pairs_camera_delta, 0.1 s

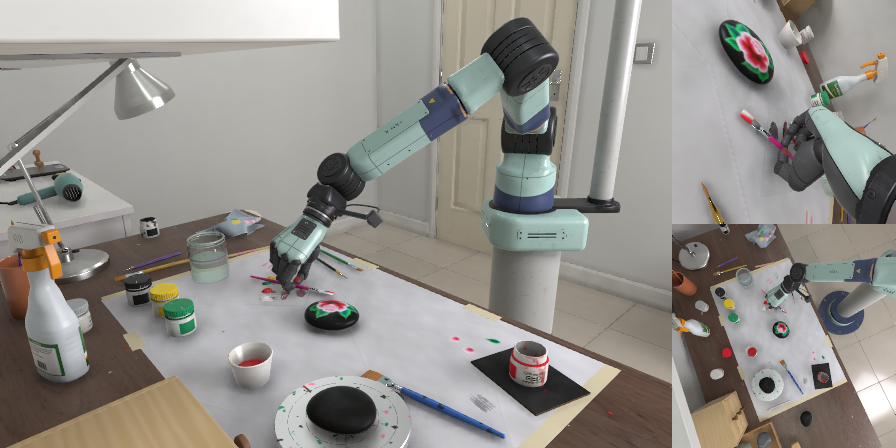R -86 124 925, -26 88 40, -49 24 -84, 0, tips 17 35 106, 19 53 108, 6 43 66, -9 40 58, -21 40 53. Camera 408, -4 -95 -32

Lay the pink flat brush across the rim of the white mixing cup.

position x=+0 y=+0 z=+1 grip=+1 thumb thumb_x=+1 thumb_y=+5 thumb_z=-2 index index_x=+1 index_y=-4 index_z=-2 middle middle_x=+0 middle_y=+1 middle_z=-2 ring ring_x=-1 ring_y=+1 ring_z=-2 little little_x=+0 little_y=+1 little_z=-1
